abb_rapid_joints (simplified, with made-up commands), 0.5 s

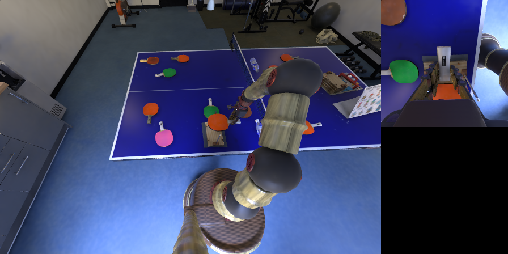R joints 19 18 34 93 5 36 66, 546 -163 215, 0 5 -100, -100 -1 0, 29. Torso joints 324. Base. Head -3 60. Camera 45 186 1038, 49 -2 -87, -5 -100 0
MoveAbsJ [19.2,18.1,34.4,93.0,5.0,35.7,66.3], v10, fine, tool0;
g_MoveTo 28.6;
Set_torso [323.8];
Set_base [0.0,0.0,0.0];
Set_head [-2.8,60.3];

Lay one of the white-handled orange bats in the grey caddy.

MoveAbsJ [19.2,26.6,38.4,89.0,6.9,26.7,64.2], v200, fine, tool0;
g_MoveTo 0.0;
